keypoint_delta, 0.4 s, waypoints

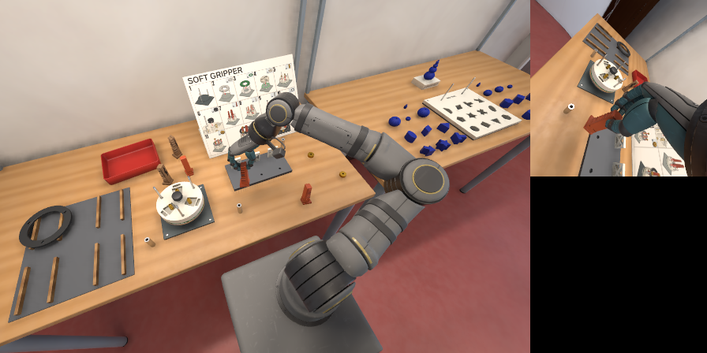R -64 498 404, 0 100 0, -100 0 -1, 14, tips 13 25 104, 18 52 105, 3 51 105. Base. Camera 663, 0 80 59, 100 0 0

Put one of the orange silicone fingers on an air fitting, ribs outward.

R378472456483500510516500491t501511496i500493498m500495498 B500500500
